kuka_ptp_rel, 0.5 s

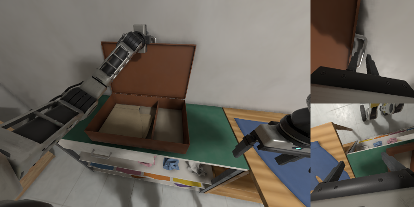R joints 96 77 -95 136 -88 90 -121, 300 -270 251, 0 0 -100, 0 100 0, 110. L joints 67 16 -37 67 2 -41 -51, 765 177 471, 100 -2 -5, 5 0 100, 24. Torso joints 460. Base. Head 10 42. Camera 123 14 580, 73 13 -67, 17 -98 0

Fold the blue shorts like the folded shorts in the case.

R: PTP_REL {A1 -0.01, A2 0.03, A3 -0.01, A4 -0.03, A5 -0.01, A6 -0.02, A7 -0.06}
L: PTP_REL {A1 -4.84, A2 4.33, A3 0.96, A4 14.68, A5 0.49, A6 -8.70, A7 0.90}
L: GRIP(26.9)
